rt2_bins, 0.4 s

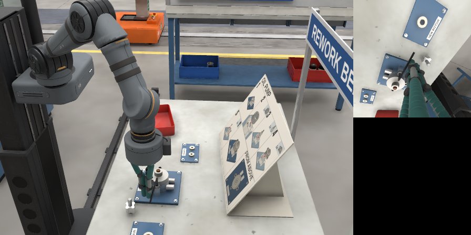R 442 -361 72, 0 2 -100, -39 -92 -1, 2. Camera 599 -1120 794, -8 85 -52, 100 9 -1

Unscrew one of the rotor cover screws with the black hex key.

0 185 163 128 128 128 112 254
